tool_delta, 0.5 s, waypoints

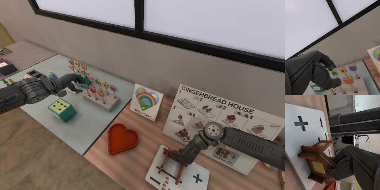R 164 601 188, -54 79 30, -40 7 -91, 3, tips 13 28 105, 18 44 106, 3 44 105, -10 41 103, -23 41 92. L -295 399 437, 28 89 36, -11 40 -91, 29, tips 13 -18 104, 18 -60 105, 4 -60 105, -11 -60 102, -23 -62 92. Base. Camera 700, 0 72 69, 100 0 0

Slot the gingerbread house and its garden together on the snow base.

R499500498500500500507t500497500i500503500m500504500r500504500l500503500 L500500500500500500501t500500500i500499500m500500500r500500500l500500500 B500500500
